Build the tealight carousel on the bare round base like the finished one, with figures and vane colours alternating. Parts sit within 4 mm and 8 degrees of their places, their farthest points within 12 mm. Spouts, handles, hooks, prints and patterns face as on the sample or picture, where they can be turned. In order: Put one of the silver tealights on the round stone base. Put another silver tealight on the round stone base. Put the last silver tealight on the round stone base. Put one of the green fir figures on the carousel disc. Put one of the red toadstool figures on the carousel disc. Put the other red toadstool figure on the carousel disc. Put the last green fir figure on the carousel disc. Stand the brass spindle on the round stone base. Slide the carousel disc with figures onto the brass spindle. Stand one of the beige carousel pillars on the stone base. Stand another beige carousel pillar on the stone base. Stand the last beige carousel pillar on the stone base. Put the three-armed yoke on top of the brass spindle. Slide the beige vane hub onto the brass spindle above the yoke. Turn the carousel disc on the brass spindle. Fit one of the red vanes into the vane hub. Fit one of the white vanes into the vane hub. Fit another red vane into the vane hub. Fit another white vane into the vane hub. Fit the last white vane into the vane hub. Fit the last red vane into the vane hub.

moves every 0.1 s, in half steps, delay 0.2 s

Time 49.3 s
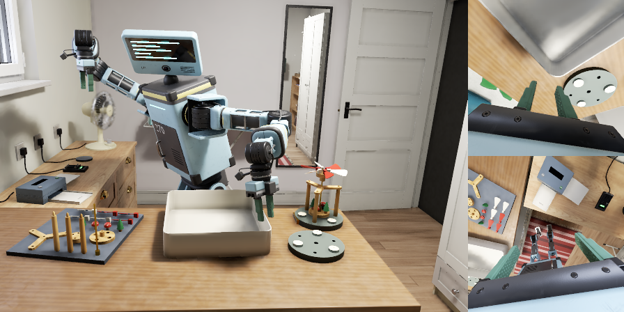C516 R338552674500600500443500582110e326532741 L526635534513598484572501569038e546571615

L374490524505494506500e475502455
L374494526507494505500e470504449
L374496528505494508500e466504447
L374500528505494508500e462504446
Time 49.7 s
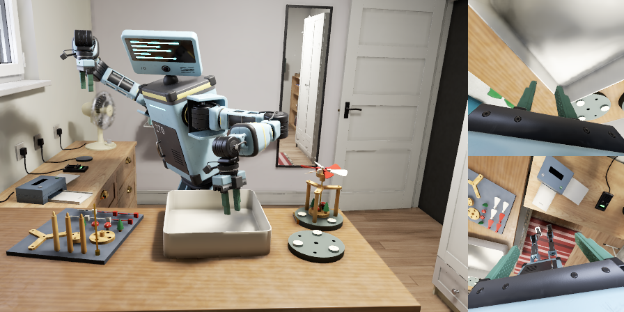C516 R338551674500600500443500582110e325532741 L498632539511599488569501573038e542571606

L377504532505494506500e451506439
L375506534505494506500
L375508534505494506500
L377512536505494506500
